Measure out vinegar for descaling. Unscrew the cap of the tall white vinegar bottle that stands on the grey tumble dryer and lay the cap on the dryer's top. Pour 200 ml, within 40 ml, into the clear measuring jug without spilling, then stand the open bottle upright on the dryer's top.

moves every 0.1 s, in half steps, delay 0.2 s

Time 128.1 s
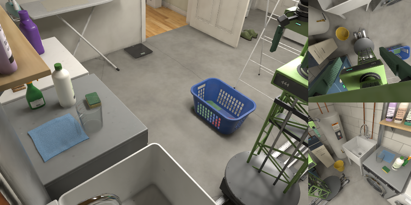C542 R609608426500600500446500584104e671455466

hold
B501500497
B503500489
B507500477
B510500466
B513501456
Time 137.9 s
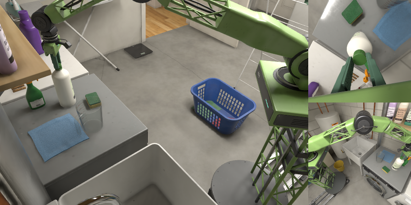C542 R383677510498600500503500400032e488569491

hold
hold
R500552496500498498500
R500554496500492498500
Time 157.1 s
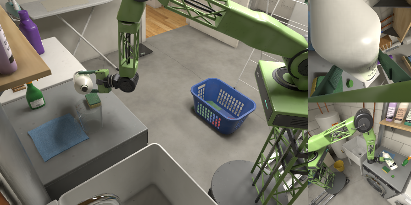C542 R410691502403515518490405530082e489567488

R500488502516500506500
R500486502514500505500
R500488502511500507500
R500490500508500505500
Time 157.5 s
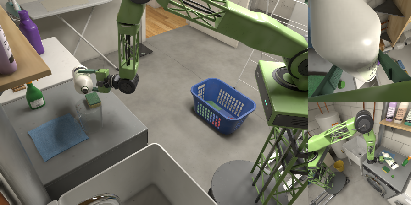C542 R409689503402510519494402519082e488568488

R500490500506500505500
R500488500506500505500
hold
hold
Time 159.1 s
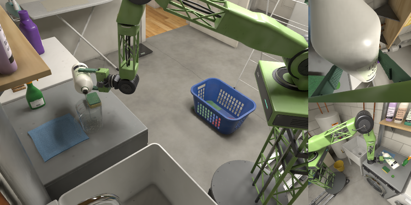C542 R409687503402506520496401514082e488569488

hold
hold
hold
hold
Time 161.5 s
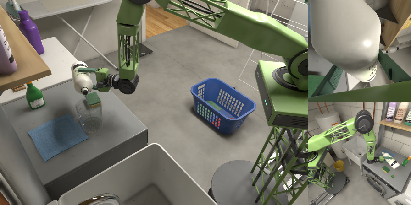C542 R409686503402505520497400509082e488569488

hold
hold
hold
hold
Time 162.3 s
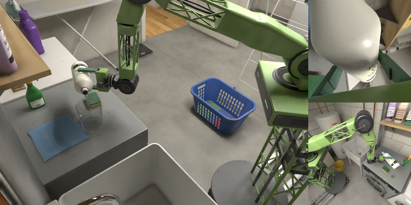C542 R409686503402505520497400509082e488569488

hold
hold
hold
hold
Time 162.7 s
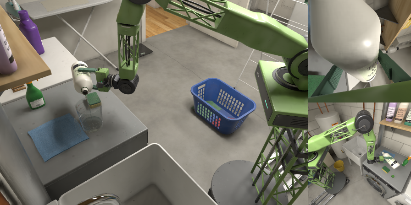C542 R409686503402505520497400509082e488569488

hold
hold
hold
hold
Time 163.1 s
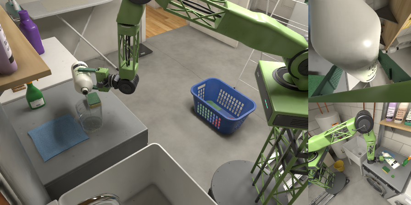C542 R409686503402505520497400509082e488569488

hold
hold
hold
hold
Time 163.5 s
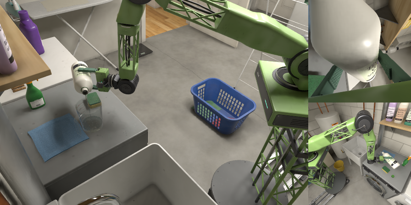C542 R409686503402505520497400509082e488569488

hold
hold
hold
hold
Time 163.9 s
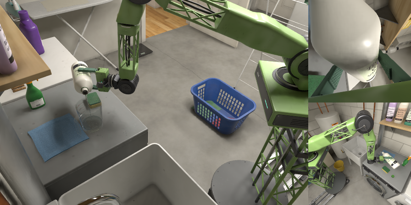C542 R409686503402505520497400509082e488569488

hold
hold
hold
hold
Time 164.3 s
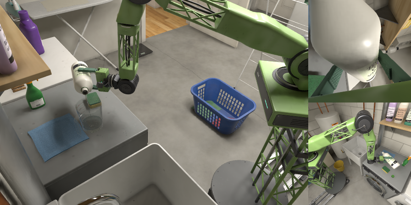C542 R409686503402505520497400509082e488569488

hold
hold
hold
hold
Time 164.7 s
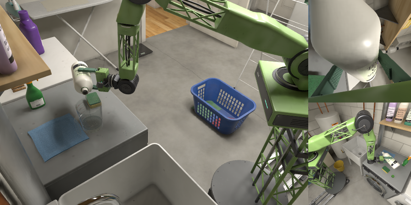C542 R409686503402505520497400509082e488569488

hold
hold
hold
hold
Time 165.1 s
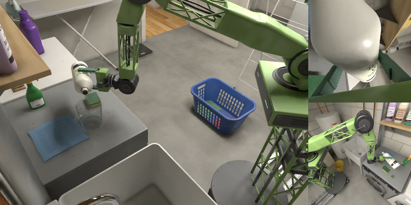C542 R409686503402505520497400509082e488569488

hold
hold
hold
hold
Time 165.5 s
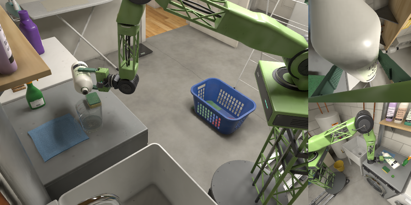C542 R409686503402505520497400509082e488569488

hold
hold
hold
hold
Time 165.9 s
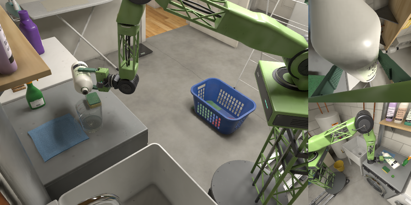C542 R409686503402505520497400509082e488569488

hold
hold
hold
R500498500500500502500
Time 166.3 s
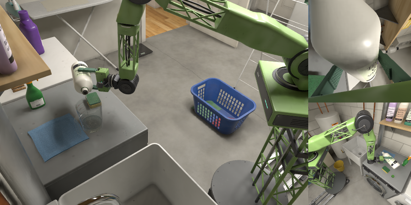C542 R409686503402505520497400509082e488569488

R500504500494500499500
R500512500486500497500
R502516498476500494500
R503518494471500491500
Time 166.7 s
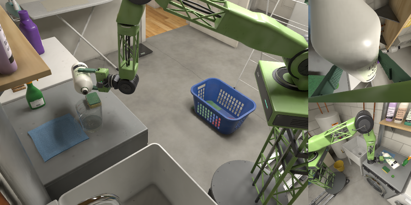C542 R409688503402508520495401515082e488569488

R505516492469500491500
R505514488469500491500
R505512488469500491500
R503506488469500491500
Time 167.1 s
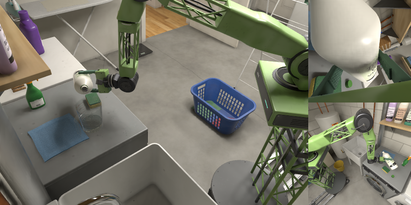C542 R410693501403521516487409539082e489566488

R501500494467502491500
R494496501467504491500
R485492511469508493500
R478488520470512495500
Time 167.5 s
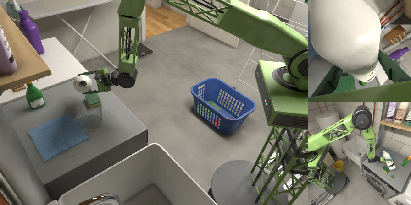C542 R409694500406533510480424562082e492560489

R474486524470514495500
R471486525470516495500
R469486527470518497500
R469486525470518497500
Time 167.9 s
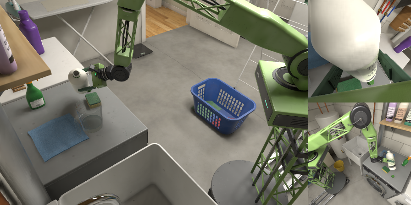C542 R404693505409541511484443580082e494556491

R469488527470518497500
R467490527470518497500
R463498531472518499500
R463504533472520501500
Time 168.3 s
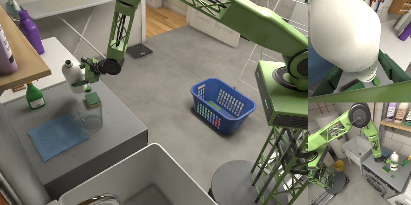C542 R396691510413547513495464593082e495555493

R460510534472522503500
R460514534474522503500
R460528534474522503500
R463540531476522504500
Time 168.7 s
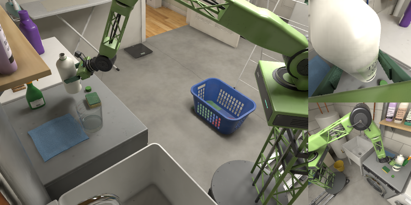C542 R387694518415550516510486598082e493560496

R474552522482514504500
R489554509492506503500
R500544504498504502500
R500524498
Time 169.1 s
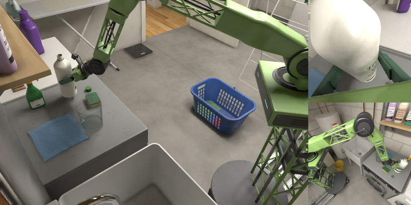C542 R381705523416551519522500598082e489572499

R502510498
R502500500
hold
hold
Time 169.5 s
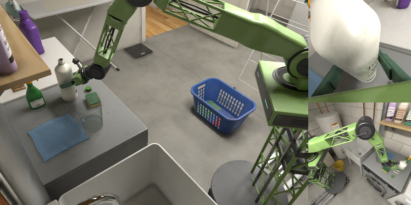C542 R381709523416550519522500597081e488575498

R502498500502500502500
hold
R500498500
R500498500500500500500
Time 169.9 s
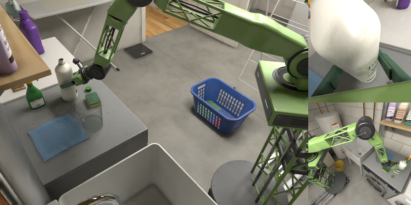C542 R381709523415550520522500597081e488575498

R498500500500500500522
hold
R500500500500500500500
hold
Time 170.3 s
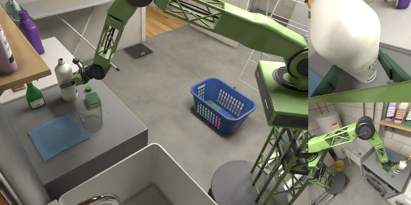C542 R381709523416550520523500597094e488575498

hold
hold
R506498499
R517492496498500498500
